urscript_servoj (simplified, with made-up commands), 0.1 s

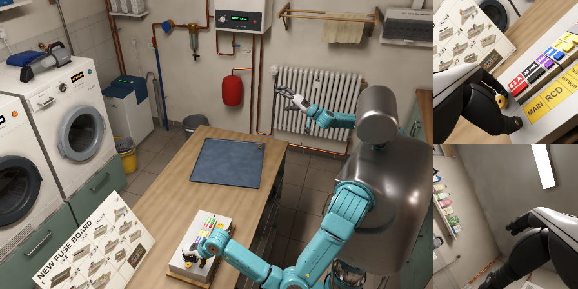R joints 38 61 -35 135 -29 -50 63, 529 -257 1294, 97 -11 -22, 25 32 91, 96, tips 15 -12 123, 21 106 124, 4 106 125. L joints 12 33 17 98 28 -76 5, 471 486 938, 1 0 -100, -96 -27 -1, 24, tips 15 -20 124, 15 -79 126, 5 -41 64. Torso joints 387. Base. Camera -60 998 2014, 50 -64 -58, -80 -60 -3
right: servoj([0.6582, 1.0708, -0.6055, 2.3621, -0.5073, -0.8663, 1.0989])
right: rq_move(0)
right: set_thumb([0.015, -0.012, 0.123])
right: set_index([0.021, 0.106, 0.124])
right: set_middle([0.004, 0.106, 0.125])
left: servoj([0.2054, 0.5758, 0.2887, 1.7105, 0.4910, -1.3263, 0.0931])
left: rq_move(190)
left: set_thumb([0.015, -0.020, 0.124])
left: set_index([0.015, -0.079, 0.126])
left: set_middle([0.005, -0.041, 0.064])
set_torso([0.387])
set_base([0.000, 0.000, 0.0000])

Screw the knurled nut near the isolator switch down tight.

right: servoj([0.6587, 1.0702, -0.6059, 2.3642, -0.5071, -0.8682, 1.0976])
left: servoj([0.1644, 0.5740, 0.3106, 1.7557, 0.4977, -1.3403, 0.1009])
left: rq_move(197)
left: set_index([0.015, -0.073, 0.125])
set_base([0.000, 0.000, 0.0003])
